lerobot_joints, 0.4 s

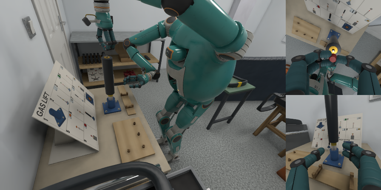R joints 74 38 -119 125 -52 -103 -154, 403 -52 128, 94 35 2, 35 -94 -1, 45, tips 0 -31 145, 12 31 147, -12 31 147. L joints 129 33 -89 67 -62 92 -9, 520 -9 358, -1 0 -100, 38 -93 0, 9, tips 0 15 129, 12 -12 130, -12 -11 130. Torso joints 454. Base. Camera 583 610 559, -32 -74 -60, -94 34 7
{"right_j1.pos": 73.6, "right_j2.pos": 38.3, "right_j3.pos": -118.8, "right_j4.pos": 125.2, "right_j5.pos": -52.0, "right_j6.pos": -103.0, "right_j7.pos": -154.0, "right_grip.pos": 36, "right_thumb_x.pos": 0.0, "right_thumb_y.pos": -31.4, "right_thumb_z.pos": 144.9, "right_index_x.pos": 11.5, "right_index_y.pos": 30.9, "right_index_z.pos": 146.7, "right_middle_x.pos": -11.5, "right_middle_y.pos": 30.8, "right_middle_z.pos": 146.8, "left_j1.pos": 128.6, "left_j2.pos": 33.3, "left_j3.pos": -89.2, "left_j4.pos": 66.6, "left_j5.pos": -62.2, "left_j6.pos": 91.7, "left_j7.pos": -8.8, "left_grip.pos": 7, "left_thumb_x.pos": 0.0, "left_thumb_y.pos": 14.8, "left_thumb_z.pos": 128.7, "left_index_x.pos": 11.5, "left_index_y.pos": -11.9, "left_index_z.pos": 130.3, "left_middle_x.pos": -11.5, "left_middle_y.pos": -11.1, "left_middle_z.pos": 130.2, "t1.pos": 454.3, "forward.pos": 0.0, "left.pos": 0.0, "turn_left.pos": 0.0}

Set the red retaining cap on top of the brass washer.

{"right_j1.pos": 73.6, "right_j2.pos": 38.3, "right_j3.pos": -118.8, "right_j4.pos": 125.2, "right_j5.pos": -52.0, "right_j6.pos": -102.9, "right_j7.pos": -154.0, "right_grip.pos": 36, "right_thumb_x.pos": 0.0, "right_thumb_y.pos": -31.6, "right_thumb_z.pos": 144.9, "right_index_x.pos": 11.5, "right_index_y.pos": 31.0, "right_index_z.pos": 146.6, "right_middle_x.pos": -11.5, "right_middle_y.pos": 30.9, "right_middle_z.pos": 146.7, "left_j1.pos": 128.0, "left_j2.pos": 33.4, "left_j3.pos": -89.4, "left_j4.pos": 67.3, "left_j5.pos": -62.7, "left_j6.pos": 90.8, "left_j7.pos": -8.5, "left_grip.pos": 0, "left_thumb_x.pos": 0.0, "left_thumb_y.pos": 11.9, "left_thumb_z.pos": 127.5, "left_index_x.pos": 11.5, "left_index_y.pos": -9.2, "left_index_z.pos": 129.1, "left_middle_x.pos": -11.5, "left_middle_y.pos": -8.3, "left_middle_z.pos": 129.0, "t1.pos": 454.4, "forward.pos": 0.0, "left.pos": 0.0, "turn_left.pos": 0.0}
